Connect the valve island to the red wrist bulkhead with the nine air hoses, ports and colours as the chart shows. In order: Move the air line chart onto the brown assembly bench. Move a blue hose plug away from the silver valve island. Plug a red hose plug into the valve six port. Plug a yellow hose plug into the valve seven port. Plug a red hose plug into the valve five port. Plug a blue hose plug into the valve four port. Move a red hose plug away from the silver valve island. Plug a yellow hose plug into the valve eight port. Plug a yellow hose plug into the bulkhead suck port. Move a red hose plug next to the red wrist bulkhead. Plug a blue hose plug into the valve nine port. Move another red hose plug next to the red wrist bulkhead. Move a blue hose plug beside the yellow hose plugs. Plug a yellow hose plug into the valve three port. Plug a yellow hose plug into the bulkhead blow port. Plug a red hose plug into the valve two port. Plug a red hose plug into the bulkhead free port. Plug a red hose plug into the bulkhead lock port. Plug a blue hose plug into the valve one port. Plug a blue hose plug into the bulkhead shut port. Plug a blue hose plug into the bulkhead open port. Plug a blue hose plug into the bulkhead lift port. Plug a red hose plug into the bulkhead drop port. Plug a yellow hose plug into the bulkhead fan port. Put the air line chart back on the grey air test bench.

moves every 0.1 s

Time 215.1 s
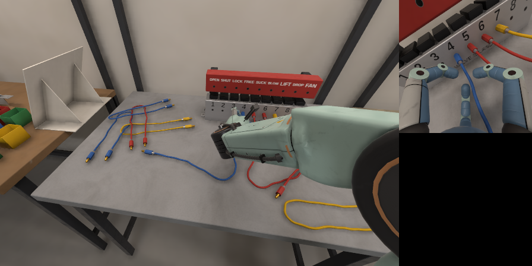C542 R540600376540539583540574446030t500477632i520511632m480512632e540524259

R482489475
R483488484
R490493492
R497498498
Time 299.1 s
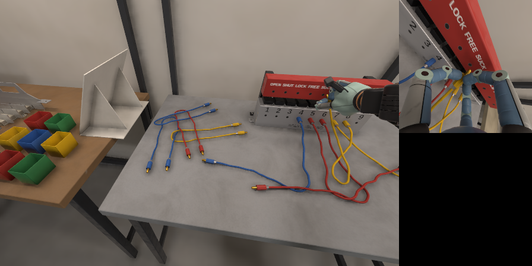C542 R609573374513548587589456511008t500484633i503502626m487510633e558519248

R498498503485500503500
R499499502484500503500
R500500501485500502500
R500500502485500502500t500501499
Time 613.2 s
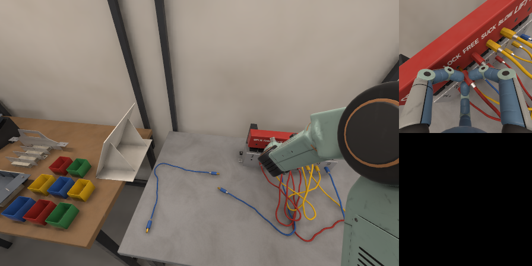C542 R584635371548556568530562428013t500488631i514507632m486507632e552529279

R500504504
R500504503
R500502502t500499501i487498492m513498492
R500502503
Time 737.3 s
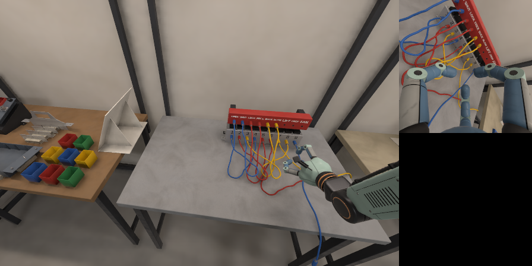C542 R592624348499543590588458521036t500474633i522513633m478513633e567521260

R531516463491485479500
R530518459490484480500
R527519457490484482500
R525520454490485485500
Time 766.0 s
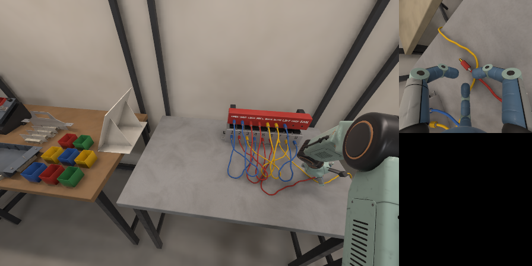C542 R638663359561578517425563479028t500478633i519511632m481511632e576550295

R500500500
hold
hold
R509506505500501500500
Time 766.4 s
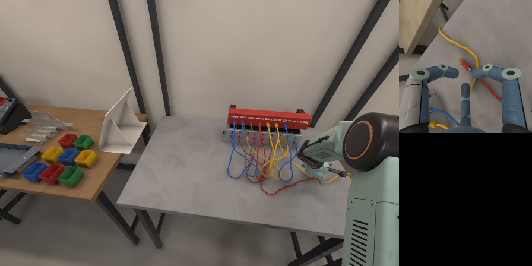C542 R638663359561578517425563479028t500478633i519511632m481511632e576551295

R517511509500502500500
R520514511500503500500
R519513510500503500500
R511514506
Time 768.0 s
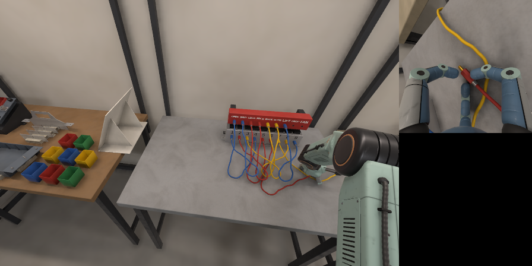C542 R645675369558578524428563470026t500478633i517508631m481511632e582564301

Ri503504503
Ri504505503
Ri504506504
Ri505507504
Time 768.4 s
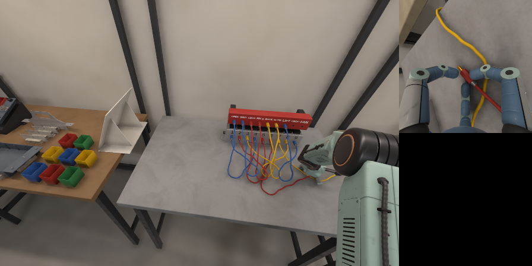C542 R645675369558578523428563470025t500478633i517507630m481511632e582564301

Ri505508505
hold
Ri506509505
Ri506509505
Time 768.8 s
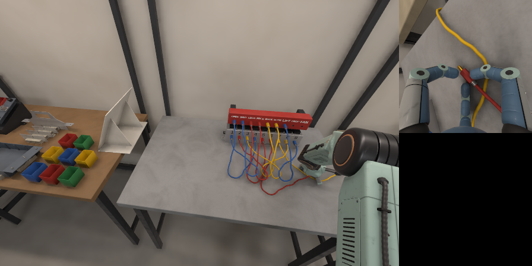C542 R645675369558578523428563470026t500478633i517508631m481511632e582564301

Ri506510505
Ri507510505
Rt500506499i499504503m504498500
R501503498t500506500i497501502
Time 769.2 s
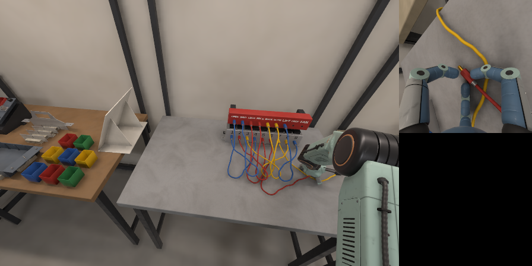C542 R645675369558578523428563469025t500479633i517508632m482511633e582564301

R499502496i497500501m504498500
R500504497t500501500i499501500m502499499
R500506499t500506496i493498495m509495494
Rt500510493i487495491m515492489
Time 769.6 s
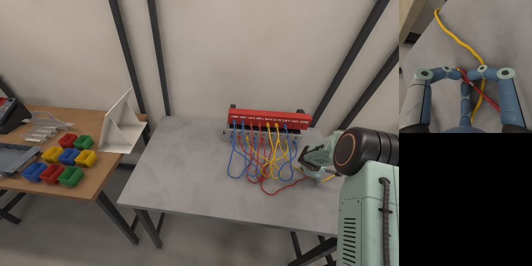C542 R645676368558578524428563470015t500484632i513504630m485508632e582563301

Rt500510494m515492490
R502501500t500505498i489499495m512494493
R502498500
R502494501i490500495m511495493
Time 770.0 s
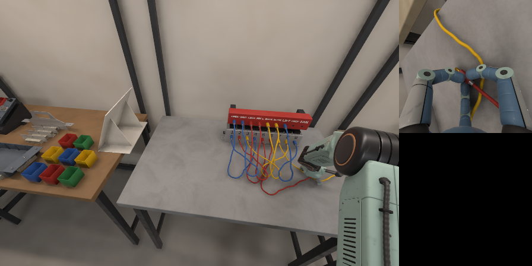C542 R645675368558578524428563470011t500490628i513502631m486507632e582563300

R501490501t500501501i491500496m509495494
R501486500t500499502i493501497m508496496
R500486499t500498502i494502498m506497497
R500491500t500498503i495503499m505498498
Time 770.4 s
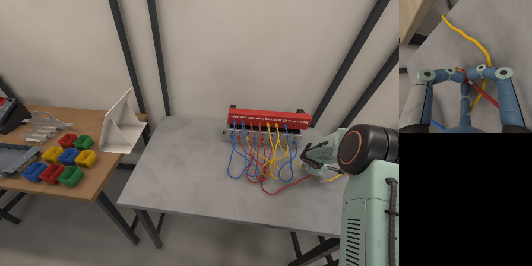C542 R645670368558578524428563470011t500489629i513503632m486507633e581559299

Rt500498502i496503499
Rm504499498
Rt500499501
Ri497501499m504499499
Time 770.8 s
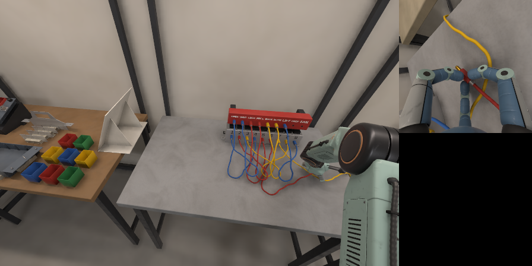C542 R645669368558578524428563470013t500487631i514505633m485507633e581559298

hold
Rm503500499
Rt500498501i499502499m501501499
hold
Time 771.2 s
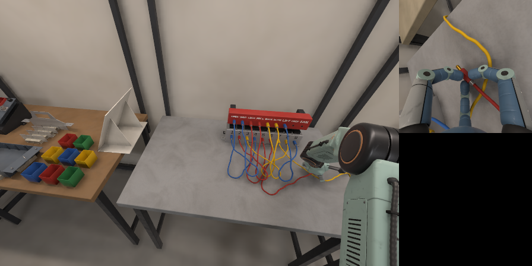C542 R645669368558578524428563470014t500487632i514506633m486507633e581559298

Rm502501499
Rt500499500
Ri498501499m502500499
hold
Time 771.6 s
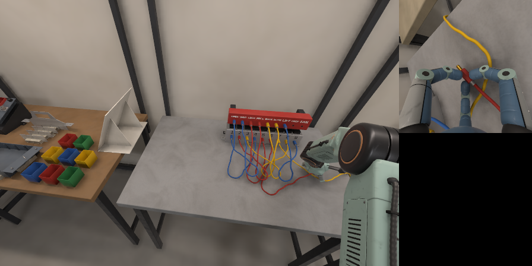C542 R645669368558578524428563470016t500485633i514508633m486508633e581559298

Ri498500498m503500498
R501501501
R506503504500501500500i497499498
R511507508500502500500
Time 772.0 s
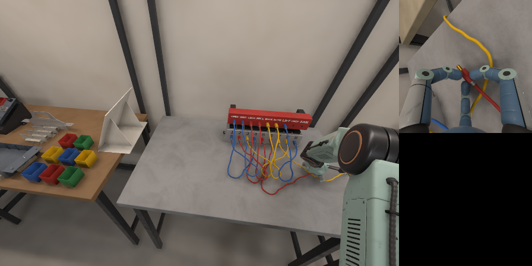C542 R645670368558578524428563470016t500485633i515508633m486508633e582560299

R512510510500502500500
R510511508
R506510505501501500500i496499499m503499499
R502507502
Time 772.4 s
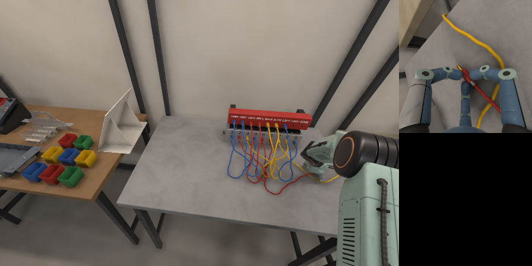C542 R650675372559578522427563472016t500485633i514508633m486508633e584567301

R500503500i495499498
R499501500m504499498
hold
Ri495499498
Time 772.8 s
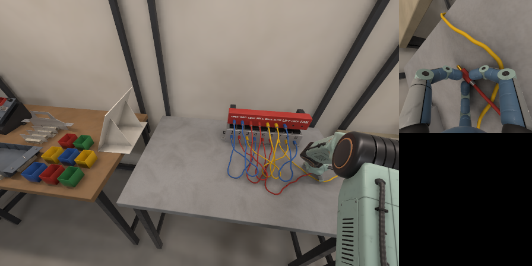C542 R650675372559578522427563473016t500485633i514508633m486508633e584567302

Rm505499498
hold
hold
Rt500496500i498501497m502502498
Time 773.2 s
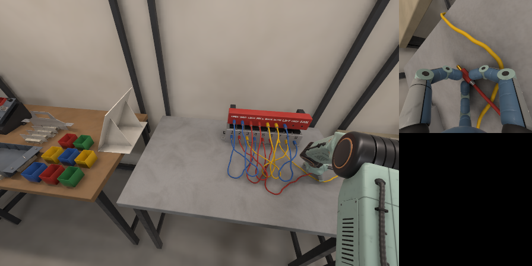C542 R650675372559578522427563473015t500485633i514508633m486507633e584567302

Rt500493500i502503497m499504498
Ri503504498m498505498
Ri503504499m497504499
Ri503502501m496503500
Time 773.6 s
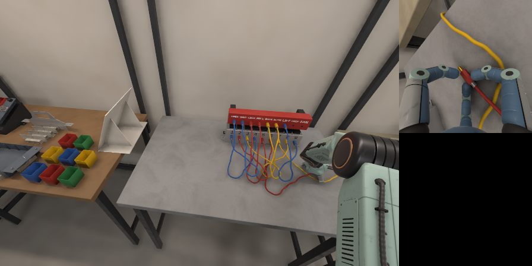C542 R650675372559578522427563473025t500478633i516511631m484512631e584567302

Ri503500501m497500501
Ri502500502
R500501500m499499501
R500502500
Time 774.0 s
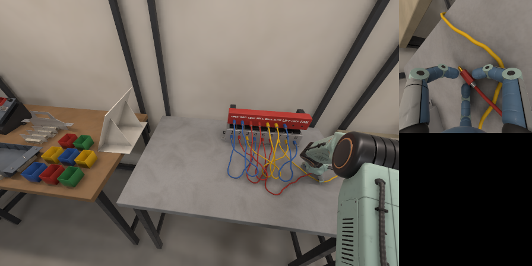C542 R650675372559578522427563473028t500478633i519511632m481512632e584567302

R500503500
R501504500m500500501
R501504500
hold
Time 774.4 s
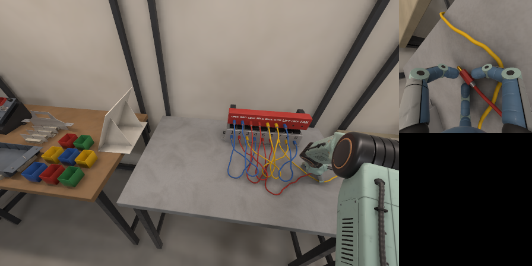C542 R650676372559578522427563473027t500478633i519510632m481510632e584568302

Ri501502501
hold
Rm500501501
Ri501503501
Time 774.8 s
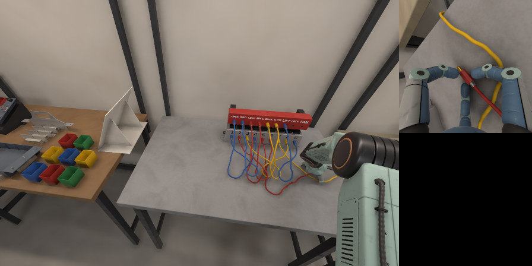C542 R650676372558578522427563473027t500478633i519509632m481510632e584568302

hold
Rm500502501
Rt500504500i498501501m503500500
R502505501t500505500i496499501m505498500
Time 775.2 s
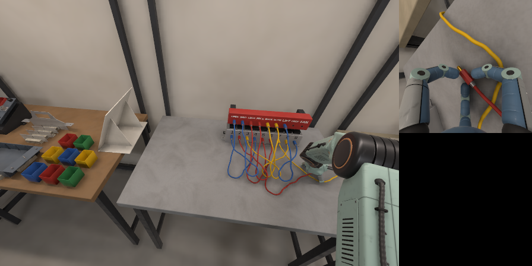C542 R650676372558578522427563473025t500480633i518509632m482510633e584568302

R502507501t500505500
Rt500504500i495499500m504499500
Rt500503498i495500498m505499498
hold
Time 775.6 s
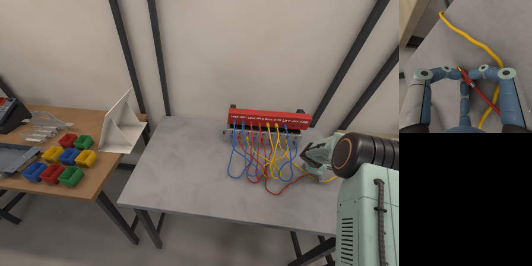C542 R650676372558578522427563473017t500483632i515506632m485507632e584568302

hold
R501503500
R501500500
R501495500
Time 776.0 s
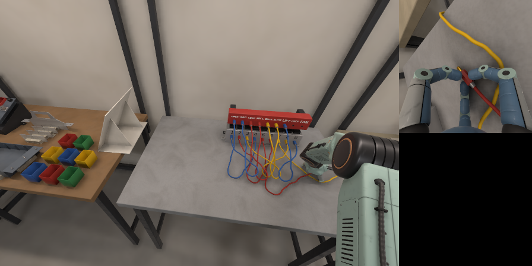C542 R650676372558578522427563473015t500484631i514506631m486506632e584568302

R501491500i497500499m504499498
R501487500t500501499i495499497m505499497
R500485500t500503499i494498497m507498497
R500489501t500504499i493497496m507497496
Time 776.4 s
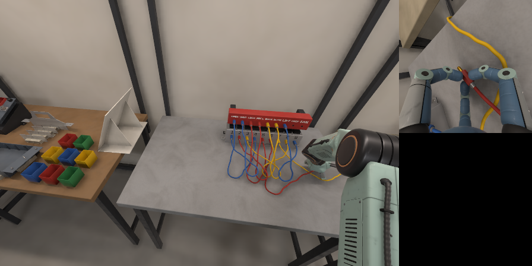C542 R650670372559578523427563473013t500486630i514506631m487506631e583564300

Ri492497496m508497496
R500500500t500504499i491496495m509496495
Rt500504498i490496494m510496494
Rt500503499i491497495m508497495
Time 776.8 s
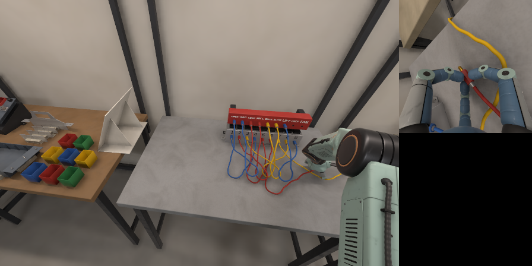C542 R650670372559578522427563473012t500488630i514506632m487506632e583564300

Rt500501500i493498496m507498496
Rt500500501i494498497m505498497
Rt500499501i495499498m504499498
Ri496500499m504500499
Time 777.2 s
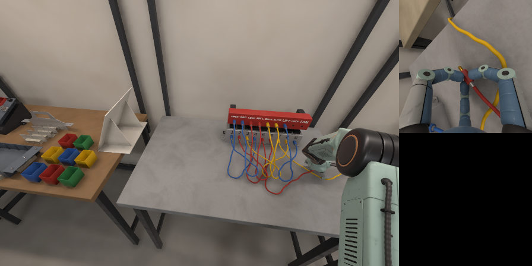C542 R650670372559578522427563473012t500488630i514506633m486506632e583564300

Rm503500499
Rt500499502i497500499
hold
Rt500499501m502500499
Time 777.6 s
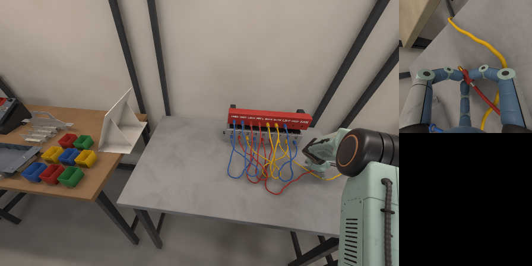C542 R650670372559578522427563473013t500487632i514507633m486506633e583564300

Rt500499500i498500499
hold
hold
hold
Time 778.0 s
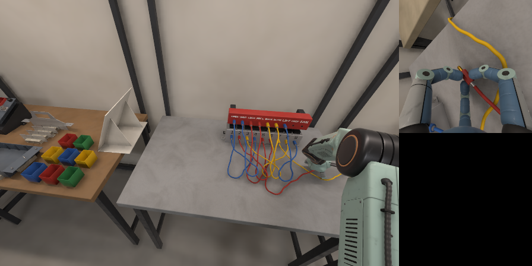C542 R650670372559578522427563473014t500486632i515507633m486507633e583564300

hold
hold
hold
hold
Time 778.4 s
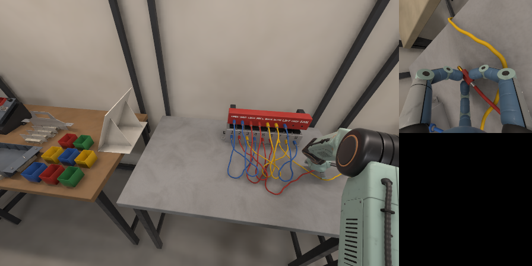C542 R650670372559578522427563473014t500486632i515507633m486507633e583564300

hold
hold
hold
hold
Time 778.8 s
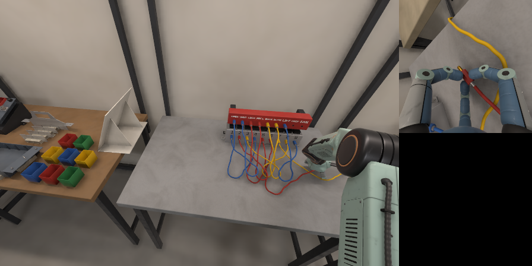C542 R650670372559578522427563473014t500486632i515507633m486507633e583564300

hold
hold
hold
hold
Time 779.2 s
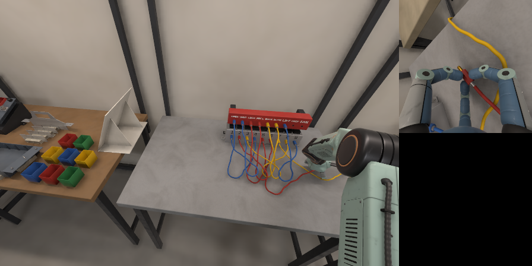C542 R650670372559578522427563473014t500486632i515507633m486507633e583564300

hold
hold
hold
hold
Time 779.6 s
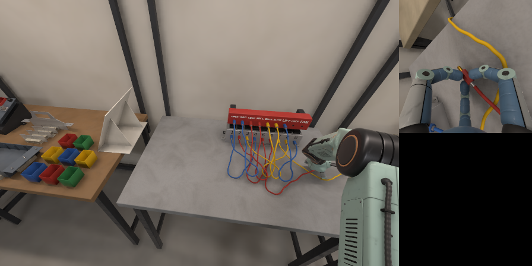C542 R650670372559578522427563473014t500486632i515507633m486507633e583564300

hold
hold
R498490496501500499500
R495478493502500498500t500501500i495499498m504499498
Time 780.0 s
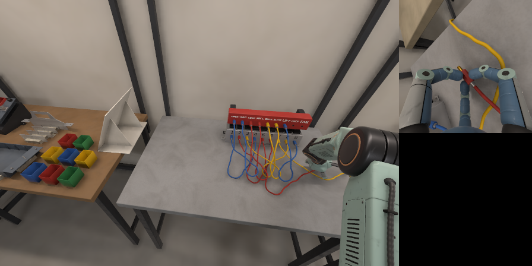C542 R650667371560577523428564473014t500486632i515507633m486507633e583562299

R494466491502499496500t500503498i493497495m507497496
R496459491502496495500t500505497i490496494m510496494
R499461500504489496500i491496494m509496494
R500466510506483500500m509497495
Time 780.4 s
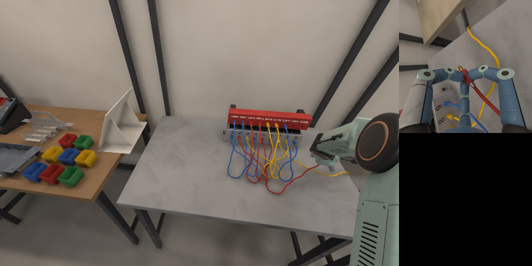C542 R648650370561572535435570469012t500489630i514507633m487506633e579549292

R496472513509481507500t500502499i492497495m508497495
R491474512513482512500t500501500
R487471509516483515500
R485467505516484515500m507498496
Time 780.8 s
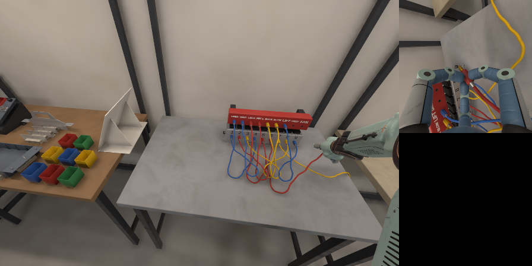C542 R643638376536570562432565465011t500489630i514506633m486506633e582541283

R482466498513482512500t500500501i493498496
R479468495510478509500
R474478504507477507500
R470489517506478506500m507499496
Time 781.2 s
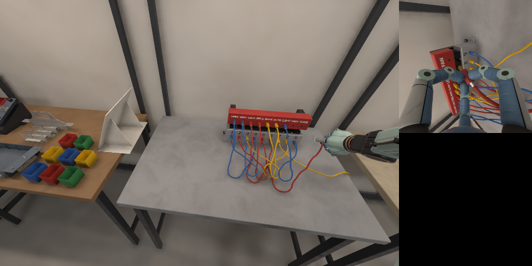C542 R632626377506563577437562453012t500489630i514506633m486506633e583535275

R473497530506479505500
R479501537506481505500i494498496m506499496
R487508539506485503500
R492516538505490502500t500500501m506499497
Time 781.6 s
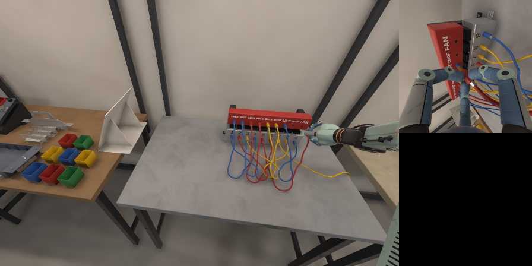C542 R624627391485558580446563444012t500489631i514506633m487506633e588544283

R492520534504494502500i494499497
R491521528504497501500
R492518520503499501500m505498497
R494513513502500501500
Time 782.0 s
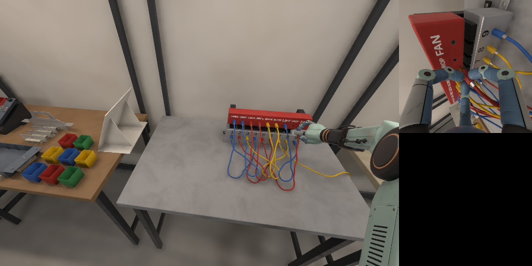C542 R620635404478553582449565444012t500488631i514506633m487507633e591556291

R497506506t500499500i495500497m504498497
hold
R500500500m504499498
Rt500501499m505499497
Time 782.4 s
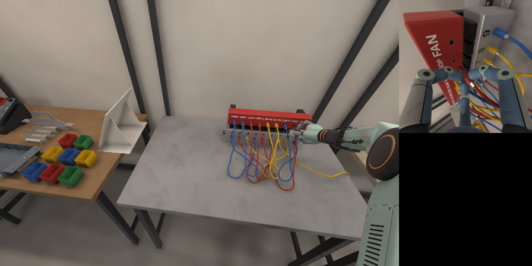C542 R619636405478553582448565444013t500487631i514507633m486506633e591558293

Rt500502499i493498497m506498497
Ri493498496m507498496
Rt500502499i492498496m507497496
hold
